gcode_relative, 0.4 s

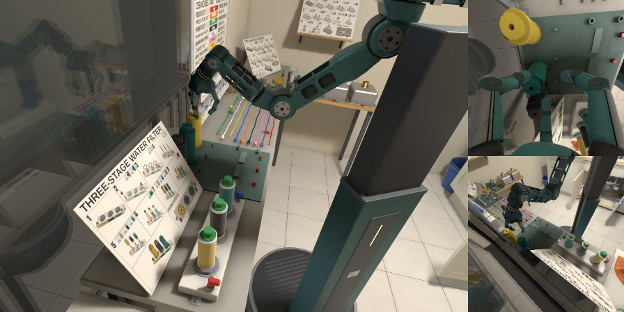R 399 443 222, 7 1 -100, -89 -44 -7, 58, tips 0 -38 153, 32 19 153, -32 19 152. Base. Camera -564 664 697, 77 -30 -56, -31 -95 9

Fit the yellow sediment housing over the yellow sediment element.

G91 G1 X85.5 Y2.0 Z-10.8 A0.1 B-1.0 C-0.3 S58.2
